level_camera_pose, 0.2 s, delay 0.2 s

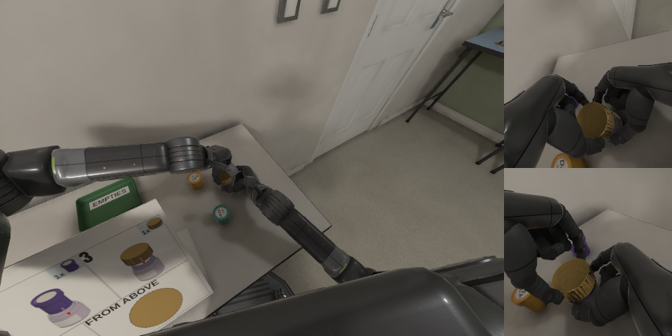R -77 538 343, -83 53 19, 22 0 97, 33, tips 15 13 124, 15 78 125, 6 45 62, -10 43 56, -22 42 51. L -88 501 346, 1 100 -1, -36 0 -93, 34, tips 15 -12 125, 15 -78 125, 6 -45 63, -10 -42 56, -22 -42 51. Base. Camera 567, 1 81 59, 100 -1 0
R481635336417553519522500597033t500500500i500500500m500500500r500500500l500500500 L478625336501600499464500407034t500500500i500500500m500500500r500500500l500500500 B500500500

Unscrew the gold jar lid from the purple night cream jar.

R481635336417553519523499597018t500530493i504470492 L478625336500600500553500415020t503477497i503523495m500501501
